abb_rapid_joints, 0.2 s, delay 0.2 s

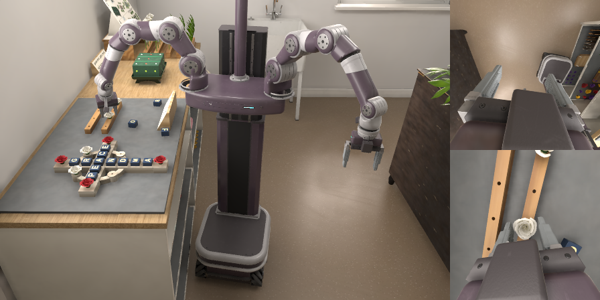R joints 83 31 50 71 -54 28 113, 32 -636 67, -35 -22 -91, -54 84 1, 53. L joints 43 35 23 77 0 45 -43, 398 502 160, 0 0 -100, 0 -100 0, 94. Torso joints 823. Base. Camera 1554 223 932, -82 -15 -55, -18 98 0
T_ROB_R: MoveAbsJ [82.8,30.8,50.0,71.1,-54.0,27.9,112.6], vmax, fine, tool0;
T_ROB_R: g_MoveTo 53.2;
T_ROB_L: MoveAbsJ [43.0,35.2,23.0,76.6,0.0,45.3,-43.0], vmax, fine, tool0;
T_ROB_L: g_MoveTo 94.0;
Set_torso [823.0];
Set_base [0.0,0.0,0.0];

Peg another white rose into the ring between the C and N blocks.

T_ROB_R: MoveAbsJ [82.8,31.9,50.3,70.1,-54.4,27.8,113.1], vmax, fine, tool0;
T_ROB_R: g_MoveTo 47.2;
